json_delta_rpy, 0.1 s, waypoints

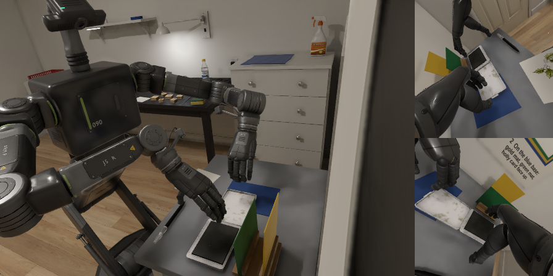R 505 -48 94, 1 -1 -100, 98 18 0, 96, tips 15 -17 120, 21 110 122, 4 110 123, -12 111 120, -28 108 100. L 509 140 89, -5 8 -100, -18 98 9, 36, tips 15 -22 125, 21 -72 125, 4 -72 125, -13 -72 122, -28 -75 109. Base. Camera 879 -423 562, -58 68 -45, 79 60 -12

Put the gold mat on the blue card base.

{"right": {"position": {"x": 2.4, "y": 0.5, "z": -1.8}, "rotation": {"roll": 0.1, "pitch": 0.6, "yaw": -0.1}, "thumb": {"thumb_x": 0.1, "thumb_y": 0.5, "thumb_z": -0.2}, "index": {"index_x": 0.1, "index_y": -0.7, "index_z": -0.2}, "middle": {"middle_x": 0.1, "middle_y": 0.0, "middle_z": -0.1}, "ring": {"ring_x": 0.0, "ring_y": -0.1, "ring_z": 0.2}, "little": {"little_x": -0.9, "little_y": 0.0, "little_z": 0.1}}, "left": {"position": {"x": 2.5, "y": 0.0, "z": -1.7}, "rotation": {"roll": 0.1, "pitch": 0.5, "yaw": 0.6}, "thumb": {"thumb_x": 0.1, "thumb_y": -0.1, "thumb_z": 0.5}, "index": {"index_x": 0.0, "index_y": -0.1, "index_z": 0.2}, "middle": {"middle_x": 0.0, "middle_y": 0.3, "middle_z": 0.1}, "ring": {"ring_x": 0.0, "ring_y": -0.4, "ring_z": 0.0}, "little": {"little_x": 0.1, "little_y": 0.2, "little_z": 0.0}}, "base": {"forward": 0.7, "left": 0.7, "turn_left": 0.0}}
